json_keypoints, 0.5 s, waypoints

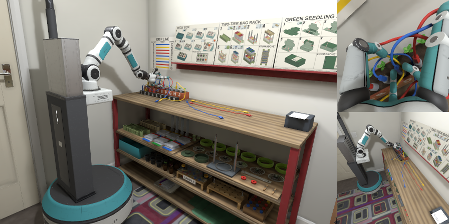R 805 86 908, 93 -15 -35, -36 -6 -93, 47, tips 0 -32 132, 112 -36 130, 19 25 133, -17 27 133, -114 -37 127. Base. Camera -622 -1312 1173, 71 65 -27, 68 -74 2
{"arm": {"points": [694.3, 104.3, 949.5, 817.4, 88.3, 939.1, 793.4, 84.6, 876.6], "thumb": [0.0, -32.0, 132.2], "index": [111.5, -36.2, 130.5], "middle": [18.7, 24.6, 132.7], "ring": [-17.3, 26.6, 133.2], "little": [-114.4, -37.4, 127.4]}, "base": [0.0, 0.0, 0.000]}

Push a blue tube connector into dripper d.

{"arm": {"points": [709.7, 99.5, 985.6, 825.5, 81.0, 947.0, 795.1, 85.1, 897.5], "thumb": [0.0, -25.7, 133.2], "index": [112.8, -36.5, 129.4], "middle": [15.8, 20.7, 133.1], "ring": [-16.0, 22.5, 132.9], "little": [-113.6, -37.2, 128.4]}}
